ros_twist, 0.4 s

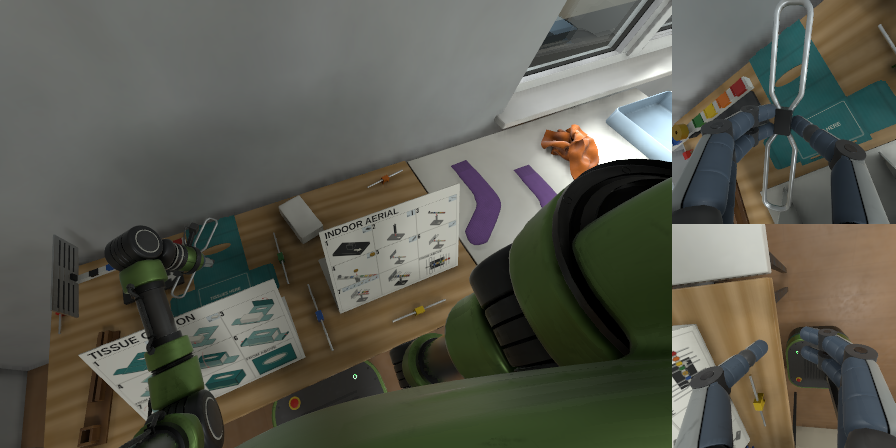R 141 -532 835, 12 0 -99, -99 0 -12, 36, tips 0 -27 145, 12 26 147, -12 26 146. L 551 207 945, 49 6 -87, -52 -78 -34, 14, tips 0 15 145, 12 -16 146, -12 -16 146. Base. Camera 94 -25 1708, 47 -18 -86, -36 -93 0

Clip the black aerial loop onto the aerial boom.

right_twist: {linear: {x: 0.000, y: 0.000, z: 0.000}, angular: {x: 0.00, y: 0.00, z: 0.00}}
right_gripper: {position: 0.036}
right_thumb: {thumb_x: 0.000, thumb_y: 0.000, thumb_z: 0.000}
right_index: {index_x: 0.000, index_y: 0.000, index_z: 0.000}
right_middle: {middle_x: 0.000, middle_y: 0.000, middle_z: 0.000}
left_twist: {linear: {x: 0.073, y: 0.217, z: 0.045}, angular: {x: 0.03, y: -0.05, z: 0.55}}
left_gripper: {position: 0.000}
left_thumb: {thumb_x: 0.000, thumb_y: 0.000, thumb_z: 0.000}
left_index: {index_x: 0.000, index_y: 0.000, index_z: 0.000}
left_middle: {middle_x: 0.000, middle_y: 0.002, middle_z: 0.000}
cmd_vel: {linear: {x: 0.000, y: 0.000}, angular: {z: 0.000}}
